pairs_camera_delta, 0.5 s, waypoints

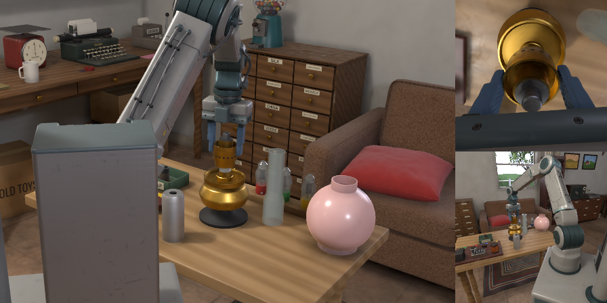R -5 -9 1406, -4 93 35, 95 15 -29, 59. Base. Camera 1460, 3 -93 -36

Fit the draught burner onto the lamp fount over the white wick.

position x=-1 y=+12 z=+5 rotation rx=+0.0 ry=+0.2 rz=+0.0 grip=-10 | base forward=+0 left=+0 turn_left=+0.0
